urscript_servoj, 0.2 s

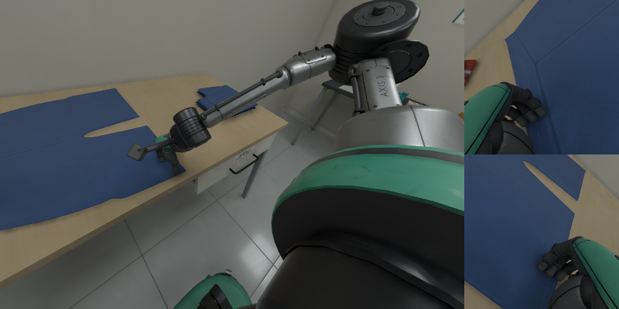R joints -31 128 30 133 52 -49 92, 480 -187 819, 0 1 -100, 100 0 0, 55, tips 15 12 125, 21 82 125, 4 81 125, -12 83 122, -27 84 109. L joints 66 52 -52 104 45 -74 44, 608 221 822, 0 0 -100, -100 0 0, 55, tips 15 -12 124, 21 -82 125, 4 -81 125, -12 -82 122, -28 -85 110. Torso joints 159. Base. Head -45 35. Camera 164 -62 1202, 43 -58 -70, -69 -71 17
servoj([-0.5349, 2.2309, 0.5263, 2.3172, 0.9102, -0.8615, 1.6083]) # right
rq_move(110) # right
set_thumb([0.015, 0.012, 0.125]) # right
set_index([0.021, 0.082, 0.125]) # right
set_middle([0.004, 0.081, 0.125]) # right
set_ring([-0.012, 0.083, 0.122]) # right
set_little([-0.027, 0.084, 0.109]) # right
servoj([1.1557, 0.8989, -0.9053, 1.8157, 0.7802, -1.2991, 0.7618]) # left
rq_move(109) # left
set_thumb([0.015, -0.012, 0.124]) # left
set_index([0.021, -0.082, 0.125]) # left
set_middle([0.004, -0.081, 0.125]) # left
set_ring([-0.012, -0.082, 0.122]) # left
set_little([-0.028, -0.085, 0.110]) # left
set_torso([0.159])
set_base([0.000, 0.000, 0.0000])
set_head([-0.7840, 0.6122])

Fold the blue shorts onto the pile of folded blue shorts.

servoj([-0.5472, 2.2331, 0.5269, 2.3138, 0.8969, -0.8600, 1.6175]) # right
rq_move(109) # right
servoj([1.1498, 0.8979, -0.9075, 1.8132, 0.7740, -1.2919, 0.7635]) # left
rq_move(108) # left
set_thumb([0.014, -0.011, 0.125]) # left
set_middle([0.004, -0.082, 0.125]) # left
set_ring([-0.012, -0.083, 0.122]) # left
set_little([-0.027, -0.085, 0.109]) # left
set_base([0.000, 0.000, 0.0001])
